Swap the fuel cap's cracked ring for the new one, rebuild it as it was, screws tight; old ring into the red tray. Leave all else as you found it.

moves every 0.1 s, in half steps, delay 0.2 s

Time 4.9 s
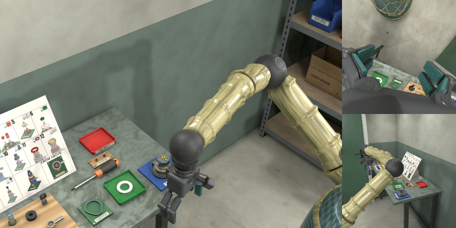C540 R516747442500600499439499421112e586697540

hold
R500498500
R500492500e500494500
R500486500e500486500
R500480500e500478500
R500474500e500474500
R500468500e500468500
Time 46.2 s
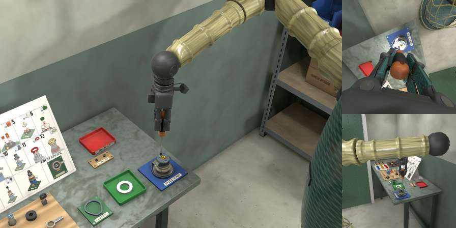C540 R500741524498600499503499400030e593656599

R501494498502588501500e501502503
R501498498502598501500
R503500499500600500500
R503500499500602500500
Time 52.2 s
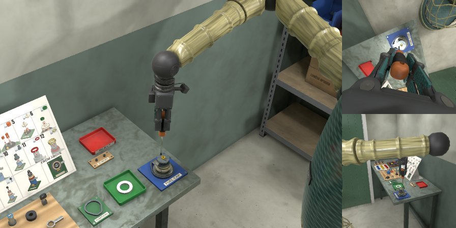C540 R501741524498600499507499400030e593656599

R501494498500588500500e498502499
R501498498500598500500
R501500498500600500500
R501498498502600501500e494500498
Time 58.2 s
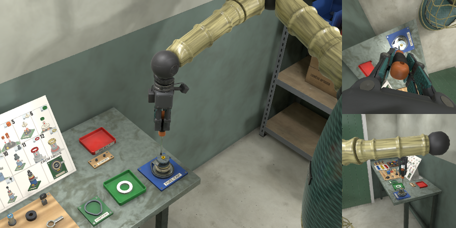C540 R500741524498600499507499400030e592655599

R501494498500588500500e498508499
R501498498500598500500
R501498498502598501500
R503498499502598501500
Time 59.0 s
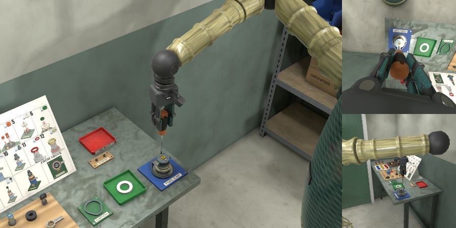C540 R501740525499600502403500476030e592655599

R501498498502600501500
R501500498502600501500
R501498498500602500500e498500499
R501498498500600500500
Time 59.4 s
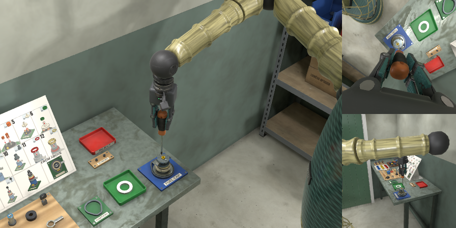C540 R501740524501600503409499541030e590655598

R501500498502600501500e498502499
R501500498502600501500
R501500498499600502500
R499498497499604502500e502506501
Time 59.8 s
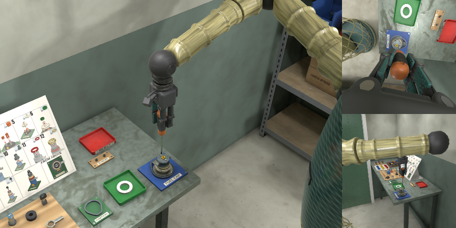C540 R501740524502600502462499592030e590655598

R499498497502604501500
R500500500502602501500
R498498499502600501500
R499498497500602500500e502506501
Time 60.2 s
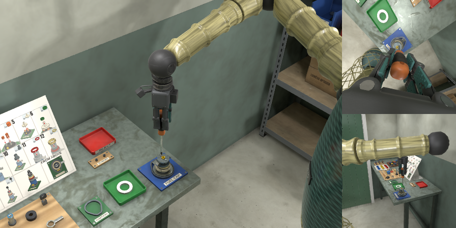C540 R501740524503600500538499593030e591655599

R499498497500602500500
R501500498500600500500
R501498498502596501500
R501500498502576501500e504502502
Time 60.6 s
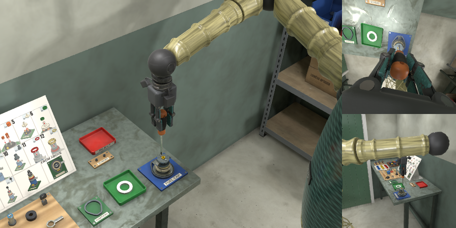C540 R501740524502600498595499531030e591656599

R499502497500550500500
R500506500500526500500
R500508500500506500500
R501506498500472500500
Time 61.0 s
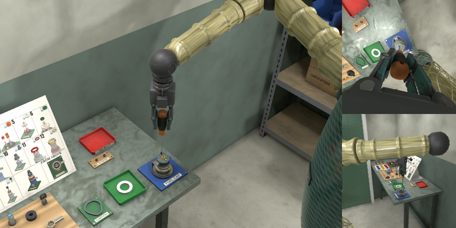C540 R501740524501600498600499492030e592656599

R501502498500438500500
R501502498499414497500e497504501
R501502498499400497500
R501502498498396499500
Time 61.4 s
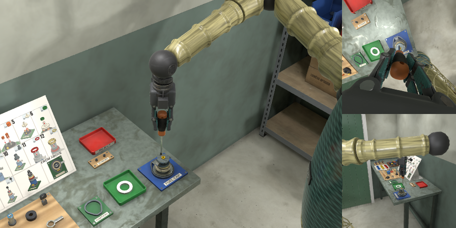C540 R501741524501600498598499521030e591656599

R503502499498396499500
R503502499498396499500e500504500
R501502498498396499500
R501502498498398499500
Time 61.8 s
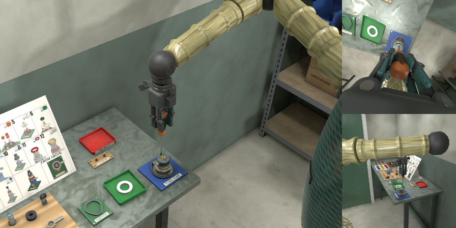C540 R501741524502600500555499584030e590656598

R501502498498396499500e498504499
R502502501498396499500
R502502501498396499500
R500502500498396499500
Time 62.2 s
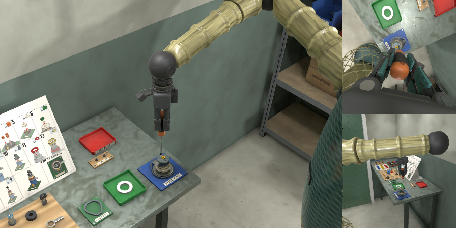C540 R501741524502600502480499598030e590656598

R500502500499396497500e500500500
R500502500499396497500
R500502500498396499500
R500502500498396499500e504504502
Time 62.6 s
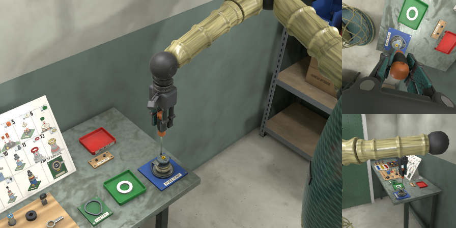C540 R501741524501600502417499556030e590655598

R501502498500398500500
R501504498500398500500
R498504499501400498500e500504500
R498504499499402497500
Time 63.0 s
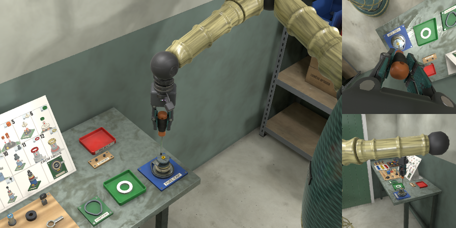C540 R501741524499600502402499481030e591655599

R500504500499400497500
R501504498498400499500
R501504498500402500500e502506501
R501504498500428500500
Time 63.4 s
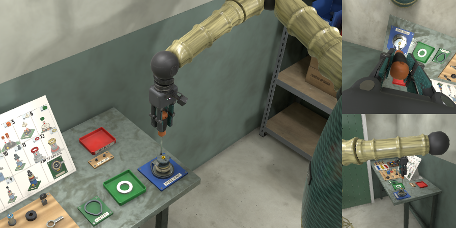C540 R501741525498600500449499414030e592655599

R501504498500466500500
hold
hold
R500494500
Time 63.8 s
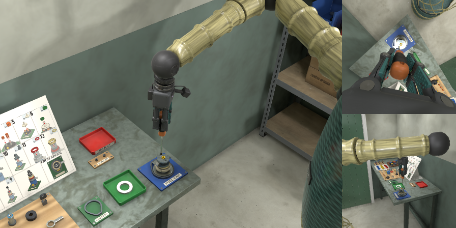C540 R501741524498600500479499402030e593656599

R501484498500508500500
R499480497500542500500
R500482496500580500500
R500488496500598500500
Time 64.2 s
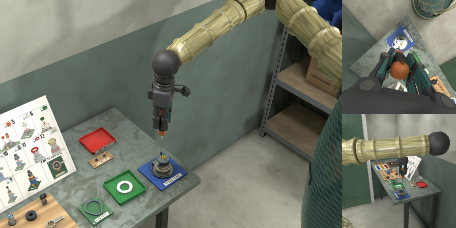C540 R501739524498600500473499404030e593655599

R500494496502602501500e493500497
R500498496503600499500
R500500496500600500500
R499500497500602500500e493502497
